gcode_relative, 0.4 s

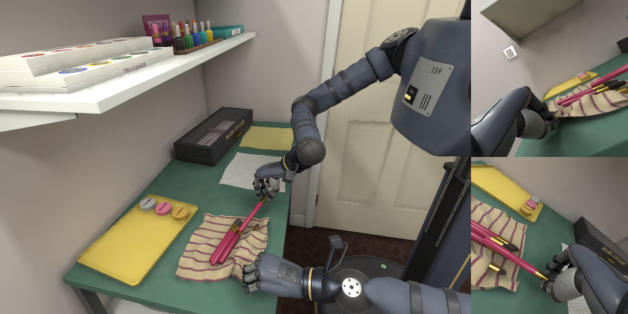R 496 2 518, 9 -5 -99, 88 -47 10, 7, tips 15 35 124, 21 57 126, 4 57 125, -13 52 121, -28 53 109. L 539 250 487, 58 -31 -75, -77 11 -63, 0, tips 14 -41 125, 21 -46 124, 4 -48 126, -13 -47 122, -27 -49 109. Base. Camera 524 623 1021, 8 -86 -50, -100 -6 -6

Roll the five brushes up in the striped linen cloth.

T1 G91 G1 X14.3 Y16.1 Z1.8 A1.4 B-0.6 C1.0 S0.0
